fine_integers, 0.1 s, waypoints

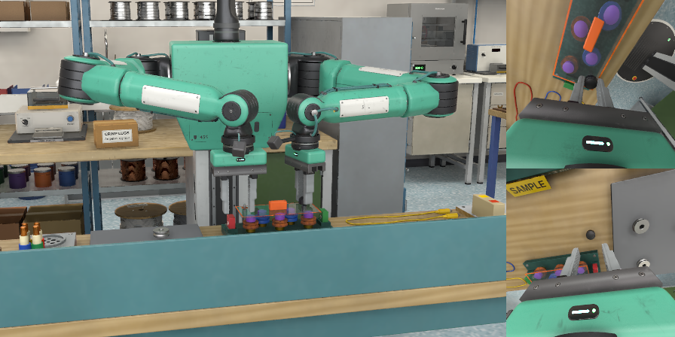R 637 -45 105, -1 0 -100, 6 -100 0, 44. L 491 131 77, 0 0 -100, -95 -30 0, 24. Base. Camera 1965 -222 500, -96 15 -23, 15 99 0
63730,-4544,10463,-31393,-1013,86,4372,49086,13062,7651,-25307,18556,10,2388,0,0,0

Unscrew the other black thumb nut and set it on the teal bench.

63742,-4487,10448,-31395,-1014,85,4372,49073,13034,7621,-30145,8653,-83,34,-5,-3,-5
